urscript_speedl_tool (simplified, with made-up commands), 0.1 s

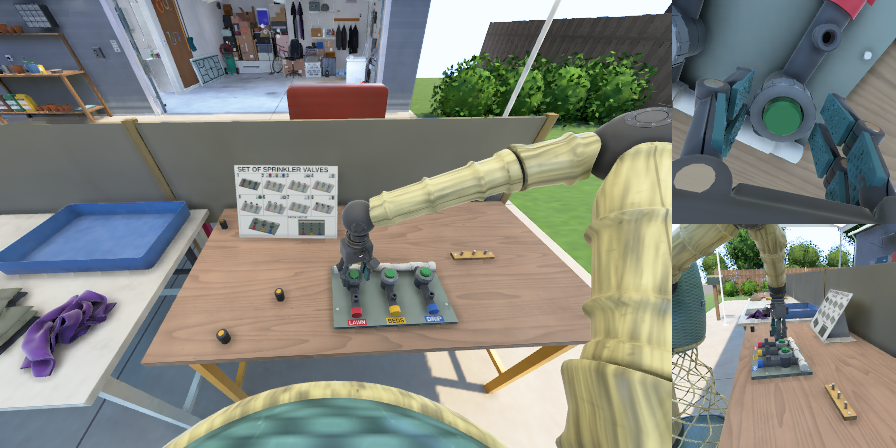R 57 581 429, 0 100 0, -95 0 -30, 61. Base. Head 0 41. Camera 665, 0 65 76, 100 0 0

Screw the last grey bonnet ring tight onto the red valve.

speedl(in_tool([-0.004, 0.001, 0.006, 0.00, 0.01, -1.98]), a=5)
rq_move(115)
set_base([0.000, 0.000, 0.00])
set_head([0.00, 0.00])
